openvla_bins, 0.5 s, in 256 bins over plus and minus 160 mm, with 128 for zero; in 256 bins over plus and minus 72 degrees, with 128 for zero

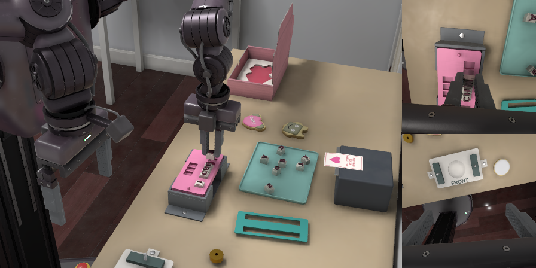R -179 86 827, 0 82 57, -43 52 -74, 110. L 23 34 1192, 0 82 57, 95 19 -26, 17. Base. Camera 795, 0 -82 -57

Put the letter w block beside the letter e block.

128 128 128 128 128 128 255 128 138 135 128 127 128 0 128 128 128
